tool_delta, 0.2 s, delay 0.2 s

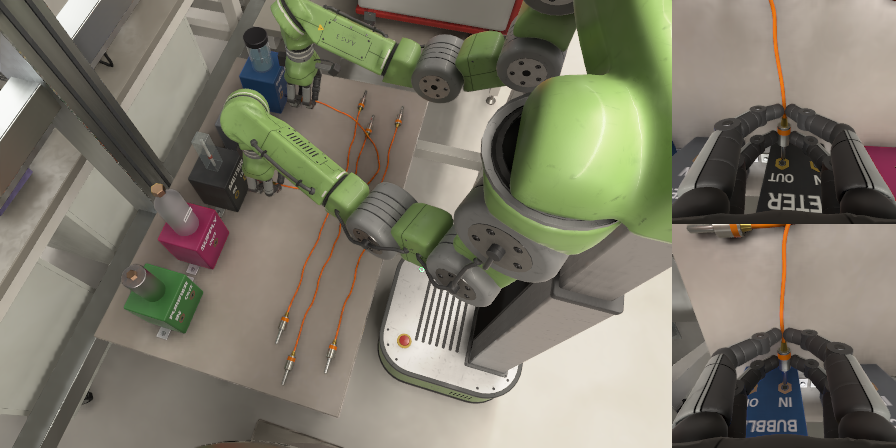R -125 905 764, -2 100 1, -29 0 -96, 0, tips 19 -9 145, 18 7 144, -18 13 146, -18 -13 146. L -197 905 532, 0 100 6, -30 5 -95, 0, tips 19 8 145, 18 -8 144, -18 -13 147, -18 13 146. Base. Camera 962, -5 90 42, 100 6 0

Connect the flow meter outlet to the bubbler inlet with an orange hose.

R488500501500500500499t500508496i500487494m500482492r500519491 L488500500500500500501t500491496i500513494m500521491r500479491 B500500500
